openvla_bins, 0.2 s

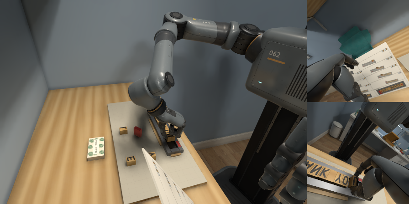R 66 123 657, -4 84 54, 100 1 5, 13, tips 16 25 124, 25 66 125, 6 44 64, -13 42 57. L 184 76 212, -4 84 53, 86 -24 45, 96, tips 17 13 122, 29 -106 123, 6 -107 125, -18 -107 121. Base. Camera 509, 4 -84 -53

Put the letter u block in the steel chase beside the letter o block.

127 132 133 128 128 128 1 128 128 128 128 128 128 128 128 128 128 128 128 128 128 128 128 128 128 255 128 128 128 128 128 128 128 128 128 128 128 128 128 128 128
